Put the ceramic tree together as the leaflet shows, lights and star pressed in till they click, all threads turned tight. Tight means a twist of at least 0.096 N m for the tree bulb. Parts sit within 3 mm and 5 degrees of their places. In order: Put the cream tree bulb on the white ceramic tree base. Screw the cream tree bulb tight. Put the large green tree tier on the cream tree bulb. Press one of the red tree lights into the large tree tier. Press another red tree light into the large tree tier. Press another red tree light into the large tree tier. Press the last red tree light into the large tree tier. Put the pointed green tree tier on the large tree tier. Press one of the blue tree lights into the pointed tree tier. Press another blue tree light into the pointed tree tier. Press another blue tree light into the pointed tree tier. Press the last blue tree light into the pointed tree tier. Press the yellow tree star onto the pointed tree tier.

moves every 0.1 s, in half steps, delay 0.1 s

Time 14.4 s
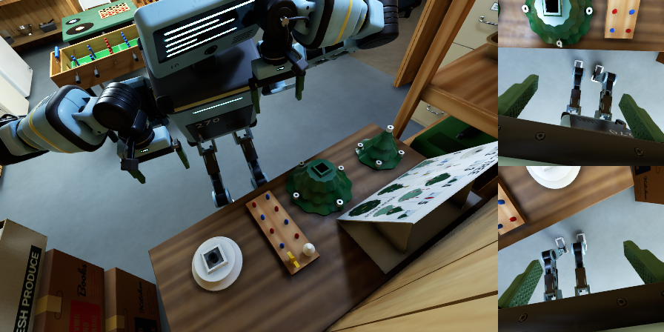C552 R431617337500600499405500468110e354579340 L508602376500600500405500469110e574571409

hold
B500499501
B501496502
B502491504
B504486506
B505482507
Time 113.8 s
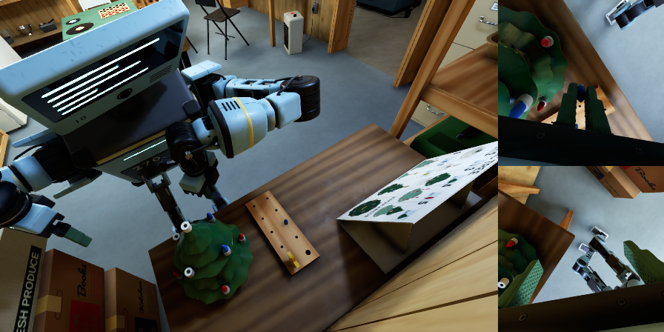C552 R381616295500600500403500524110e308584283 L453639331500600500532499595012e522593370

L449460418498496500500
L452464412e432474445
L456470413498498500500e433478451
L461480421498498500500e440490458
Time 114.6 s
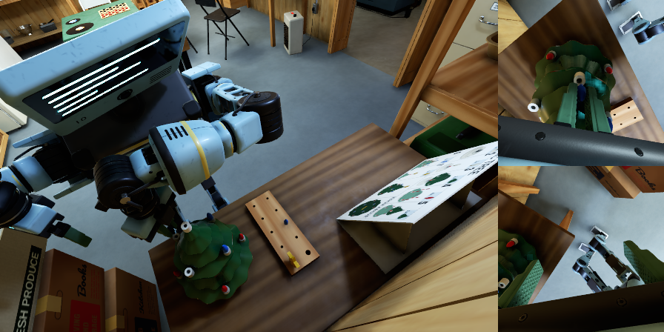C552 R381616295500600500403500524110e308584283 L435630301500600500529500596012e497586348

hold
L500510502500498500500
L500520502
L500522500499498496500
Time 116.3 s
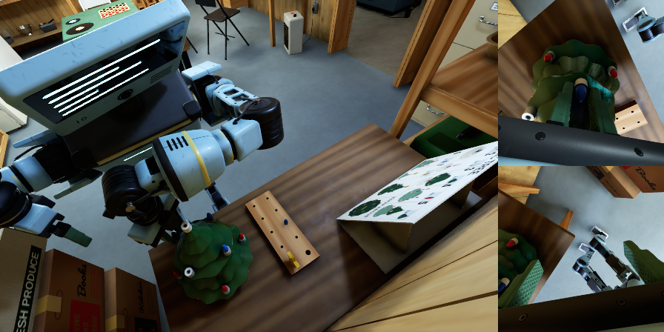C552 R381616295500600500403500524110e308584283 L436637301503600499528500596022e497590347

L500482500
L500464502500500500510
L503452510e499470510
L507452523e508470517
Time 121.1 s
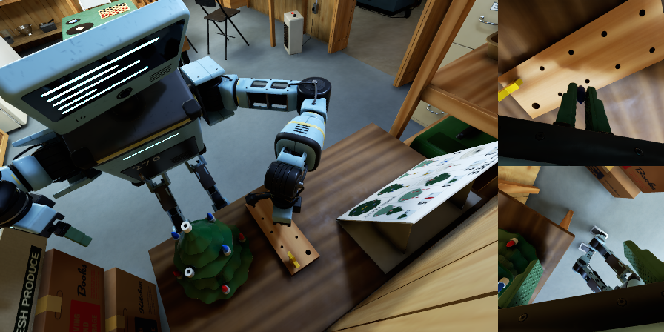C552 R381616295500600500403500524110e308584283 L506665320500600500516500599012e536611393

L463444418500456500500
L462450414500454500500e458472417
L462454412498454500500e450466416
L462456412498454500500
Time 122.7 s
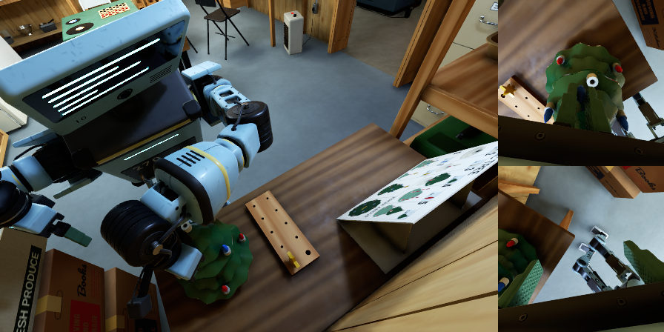C552 R381616295500600500403500524110e308584283 L452629278500600500407500538012e490589344

L484512504500490500500
hold
hold
L500500500
L500502500
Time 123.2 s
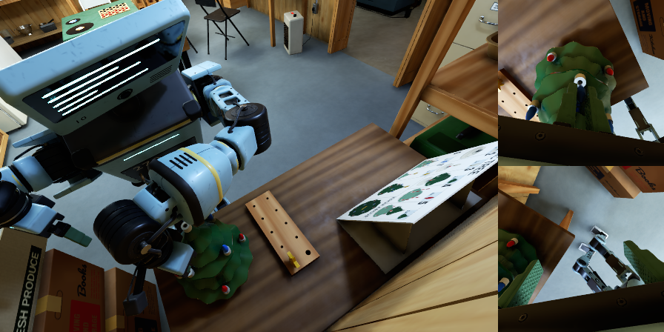C552 R381616295500600500403500524110e308584283 L447631279500600500404500529012e489590343

L500510500
L500518500500498502500
L500520500504498499500e498504498
L500520500506500497500
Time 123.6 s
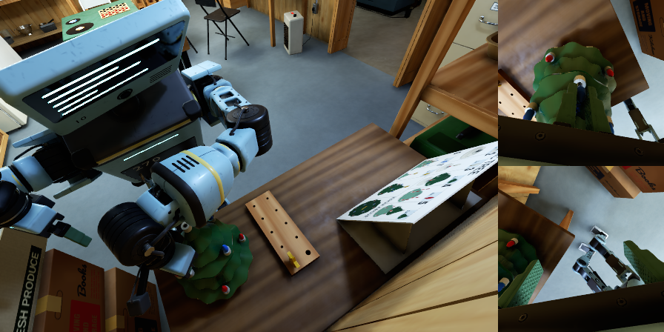C552 R381616295500600500403500524110e308584283 L447633280500600500404500528012e490591343

L501520504
L503522508502500500500
L503520508
L503518506
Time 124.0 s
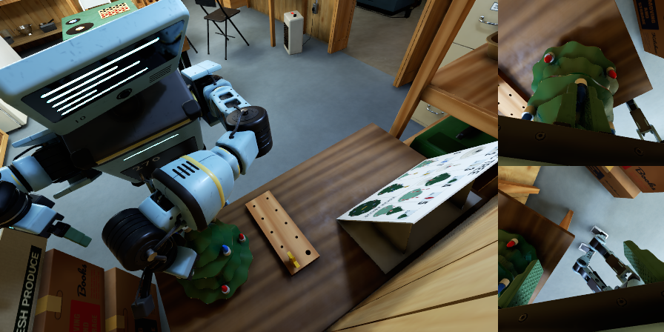C552 R381616295500600500403500524110e308584283 L447637280501600502404500528012e490592343

hold
hold
L500504500
L499498496502500500510
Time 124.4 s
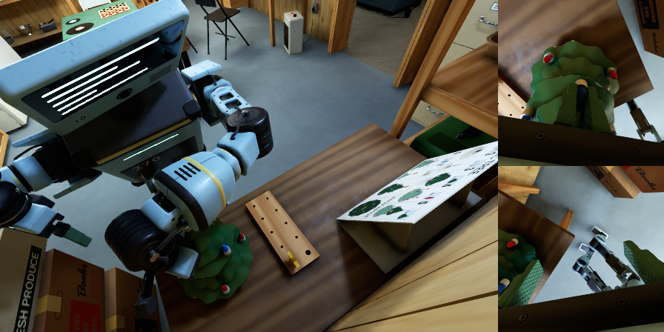C552 R381616295500600500403500524110e308584283 L447638280501600502404500528012e490593343

hold
hold
hold
hold
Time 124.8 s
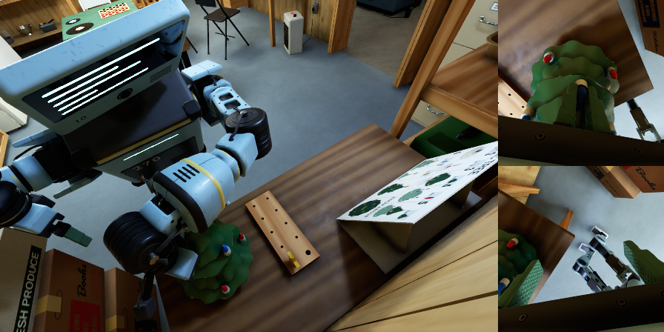C552 R381616295500600500403500524110e308584283 L447638280501600503404500528012e489593342

hold
L500496500
L500482500
L500466500500500500512
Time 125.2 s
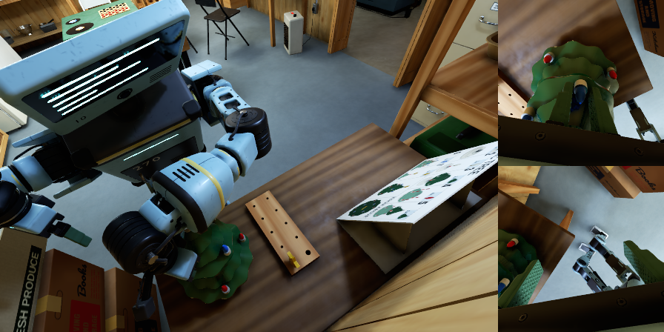C552 R381616295500600500403500524110e308584283 L447637280501600503404500528022e489592342

L504454501500496500500
L517448504500490500500
L544454510500484500500e521472519
L571470517500478500500e544480530
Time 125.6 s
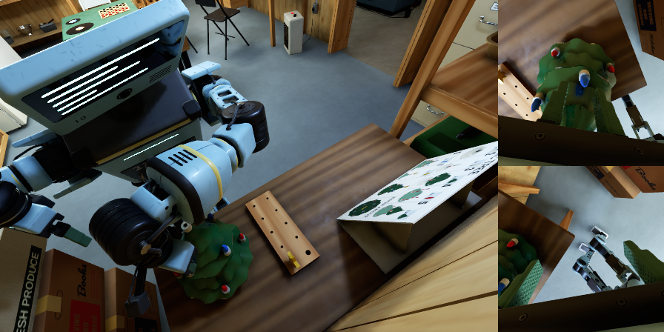C552 R381616295500600500403500524110e308584283 L450626280501600503403500523034e488588343

L588488520498474500500e559494534
L596504521498472500500e566506539
L594520522500472500500e564516540
L592532520500472500500e560520540
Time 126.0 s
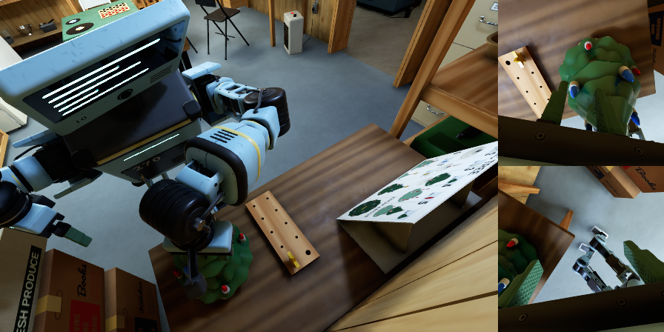C552 R381616295500600500403500524110e308584283 L467624284500600502400500506034e500586351

L587544518500472500500e556524541
L583554519500472500500e552528539
L577562516500472500500
L573566516500472500500
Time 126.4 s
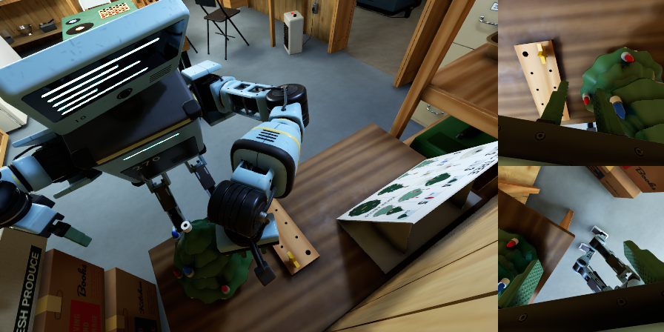C552 R381616295500600500403500524110e308584283 L489635289500600501402500481034e513591359

L569570515498472500500
L564574513498472498500
L558574512500474498500
L548568510500476500500e519530522
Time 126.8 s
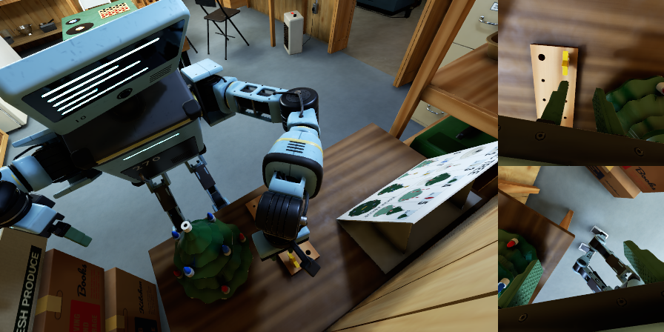C552 R381616295500600500403500524110e308584283 L503651292500600500408500461034e521600366

L531554506500482500500e512520516
L517538504500488500500e507516509
L506518501e503506504
hold
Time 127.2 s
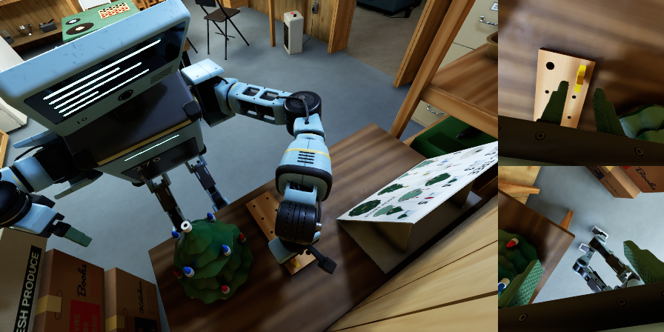C552 R381616295500600500403500524110e308584283 L510662293499600500413500450034e524605369

hold
L500504500500500500500
L500504500
L500514500
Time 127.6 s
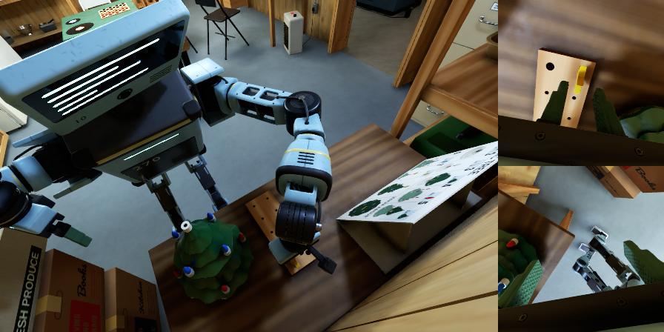C552 R381616295500600500403500524110e308584283 L510662293500600500413500450034e524605369

L500528500
L500540500500500498500
L500546500
L500542500
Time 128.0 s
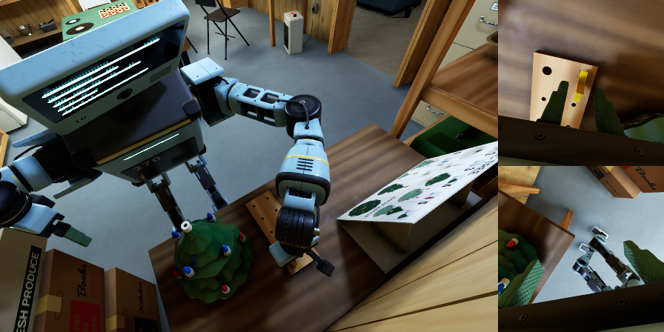C552 R381616295500600500403500524110e308584283 L510669293500600500413500450034e524608369

L500532498
L500518500
hold
hold
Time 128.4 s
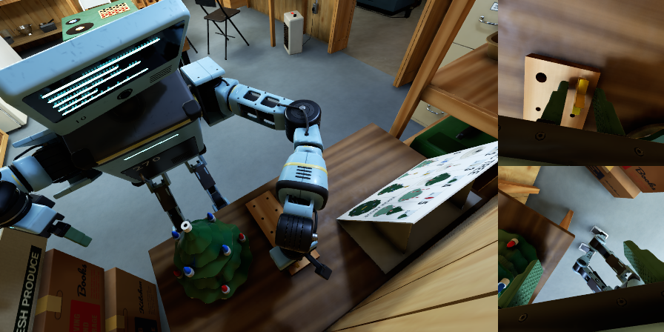C552 R381616295500600500403500524110e308584283 L509675293500600500413500450034e524612369

L500498500498500500466
hold
hold
hold
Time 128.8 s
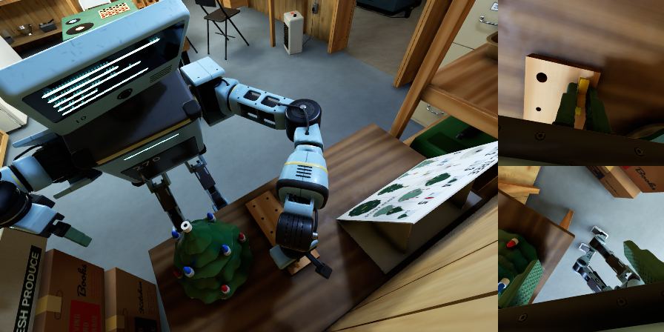C552 R381616295500600500403500524110e308584283 L510675293500600499413500450011e525612369

hold
hold
L500482500
L498462500500502500500
L490442499500514500500e498468498
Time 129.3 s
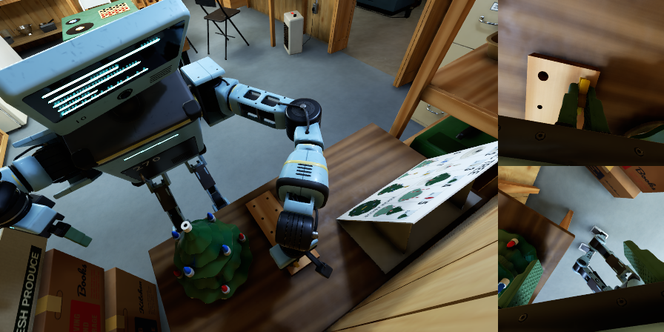C552 R381616295500600500403500524110e308584283 L510672293500600499413500450010e525611369

L478430501502528500500e493458493
L464420499502540500500
L450416501500548500500
L442414502500552500500
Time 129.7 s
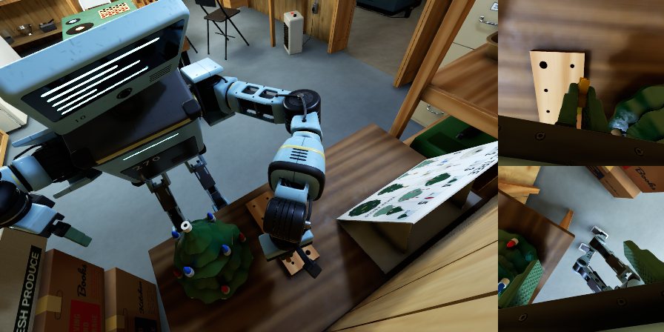C552 R381616295500600500403500524110e308584283 L503656293500600500404500472010e523604369

L437414500500554500500
L434418501502554500500
L436420501502552500500e471456480
L434420501500552500500e469456480
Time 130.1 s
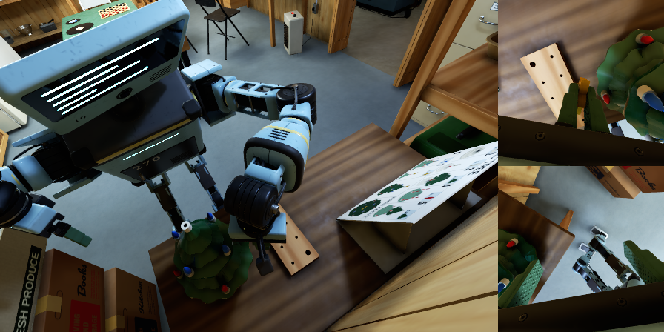C552 R381616295500600500403500524110e308584283 L489637293500600500401500513010e519595365

L434420501500552500500e465458477
L432418501500554500500e461456477
L431422499500554500500e455444484
L431422499500552500500e449444483
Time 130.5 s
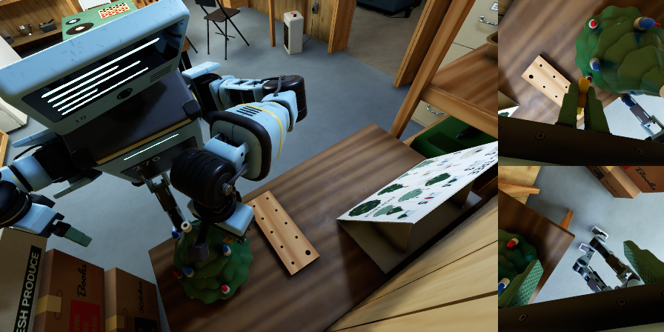C552 R381616295500600500403500524110e308584283 L474619293500600499415500552010e511585360

L432424501500552500500e449456481
L434430501500550502500e449466479
L439440500500544500500
L454462500500532500500
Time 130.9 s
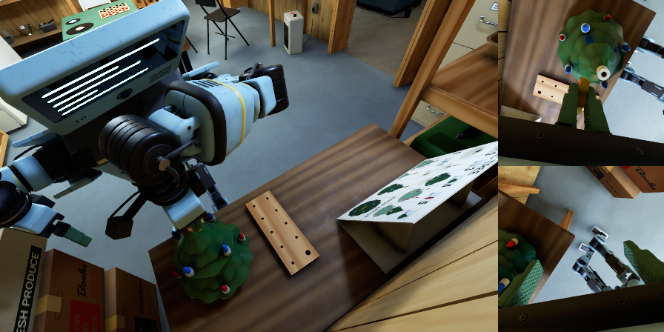C552 R381616295500600500403500524110e308584283 L459603294500600500441500580010e500575356

L468484500500520500500
L486498500500510500500
hold
L500500500
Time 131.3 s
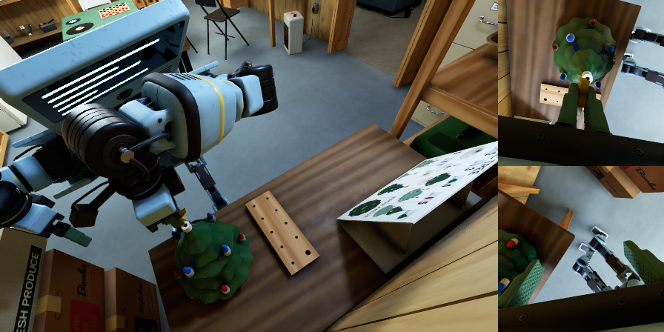C552 R381616295500600500403500524110e308584283 L454599294500600500452500588010e494573354

hold
hold
L497508506
L494516513
L494520513
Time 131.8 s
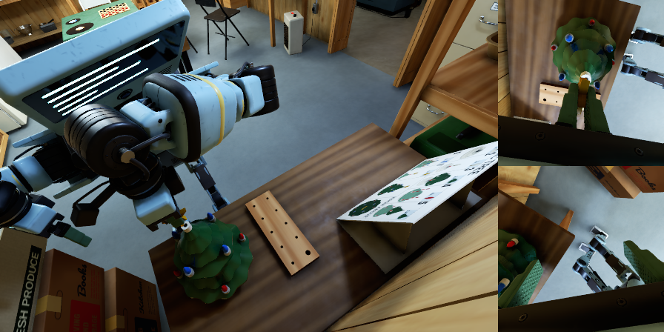C552 R381616295500600500403500524110e308584283 L453601295500600500452500588010e495573354

L495520509
L499520504
L500518500500500502500
L500518500
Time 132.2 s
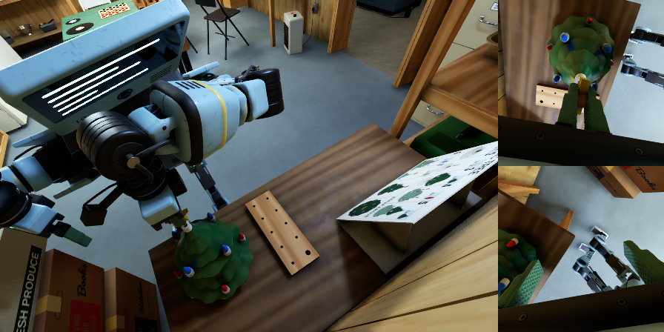C552 R381616295500600500403500524110e308584283 L452604296500600500452500588010e498575354

L500518500
L500520498
L498518498
L498518498
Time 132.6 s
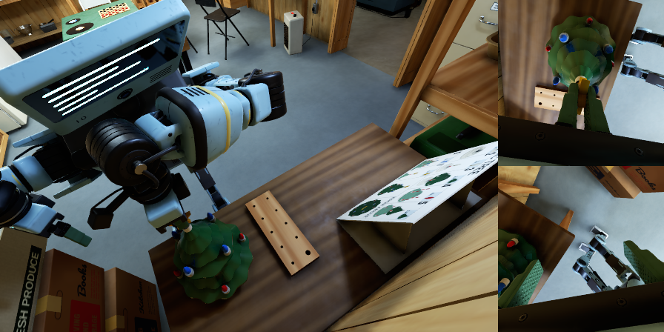C552 R381616296500600500403500524110e308584283 L452608296499600499452500588010e499577354

Le502502500
hold
hold
L498508498
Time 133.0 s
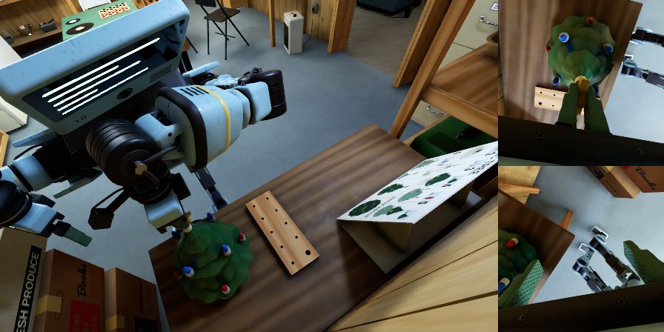C552 R381616296500600500403500524110e308584283 L452608296499600499452500588010e499577354

L498502498500500500514
L498500498
hold
hold
L500496500
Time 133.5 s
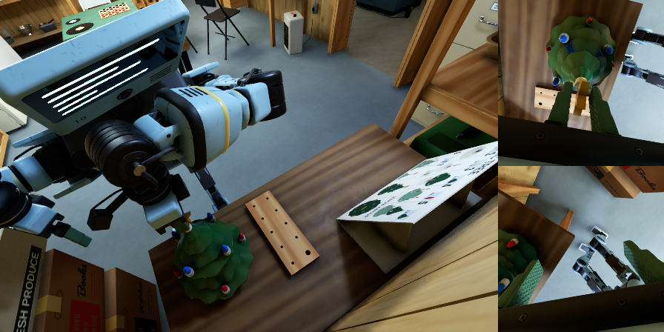C552 R381616295500600500403500524110e308584283 L452608296499600499452500588024e499577354

L500482500
L500464500
L500448502
L506436503500500500516
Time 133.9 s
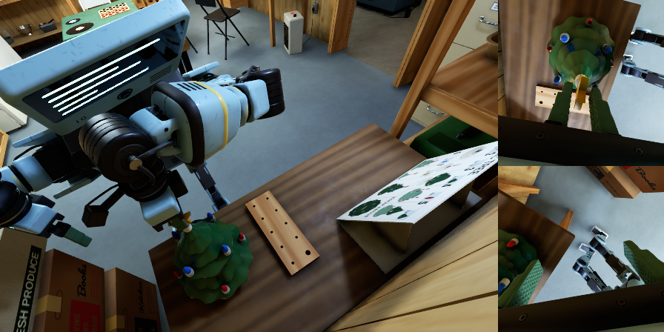C552 R381616295500600500403500524110e308584283 L452604296499600499452500588024e497575354

L526436511e492468515
L549444518e507468525
L570460525e528472541
L576476528e538482543
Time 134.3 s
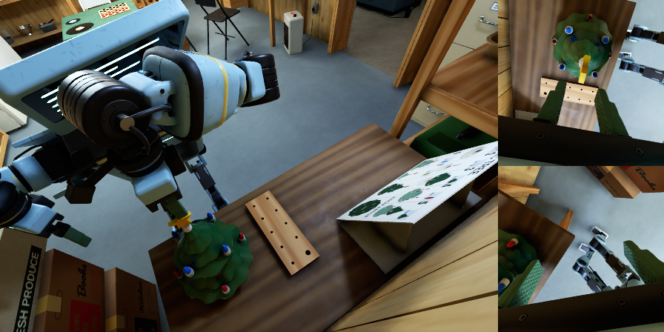C552 R381616295500600500403500524110e308584283 L458590298499600500452500588040e496568358

L564486524e533492532
L542492514502500498500
L519496507
hold
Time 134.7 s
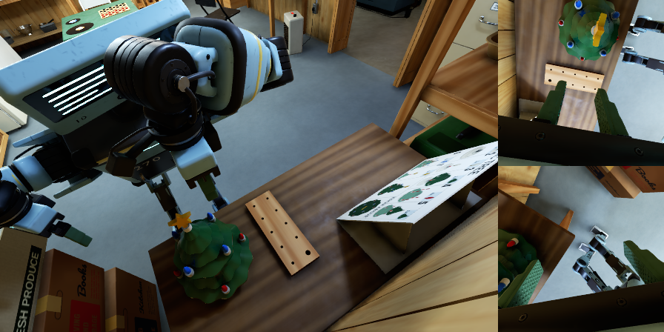C552 R381616295500600500403500524110e308584283 L472587303500600500452500588040e503566365

L500500500
hold
hold
hold
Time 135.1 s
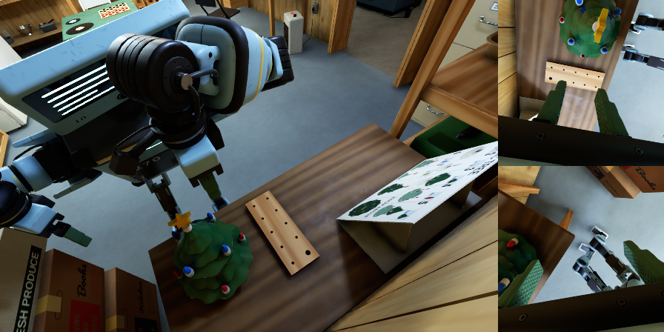C552 R381616295500600500403500524110e308584283 L472586303500600500452500588040e503566365

hold
hold
hold
hold
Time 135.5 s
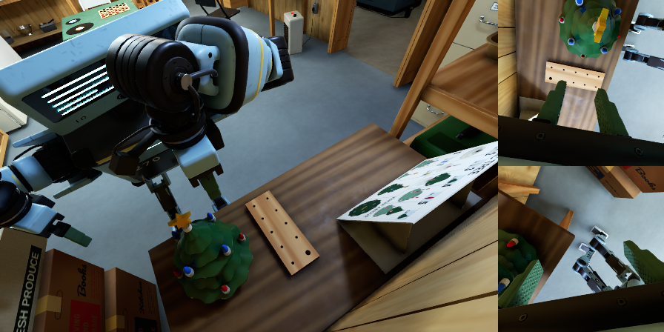C552 R381616295500600500403500524110e308584283 L472586303500600500452500588040e503566365

done
